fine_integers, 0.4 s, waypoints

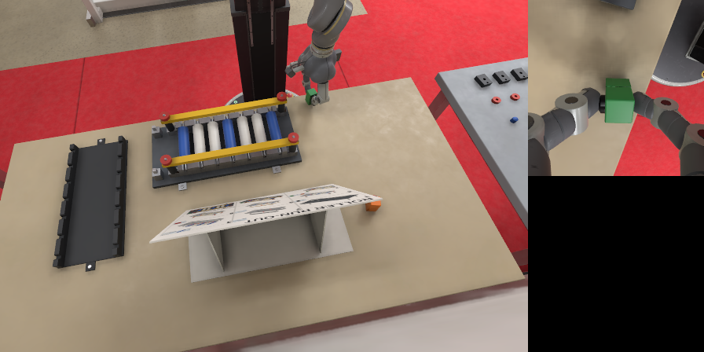R 373 119 897, -6 -1 -100, -96 -27 6, 25, tips 0 -26 175, 30 115 165, 0 23 177, -30 114 166. Base. Camera 988 -84 1594, -44 2 -90, 11 99 -3
37318,11893,89664,24702,-18647,-579,2537,0,-2600,17500,3034,11465,16466,0,2267,17674,-3034,11362,16592,0,0,0

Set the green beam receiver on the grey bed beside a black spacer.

38079,7412,98088,28026,-13497,-560,1053,0,-431,16655,3034,10152,17310,0,-927,16223,-3034,10062,17427,4,-1,0
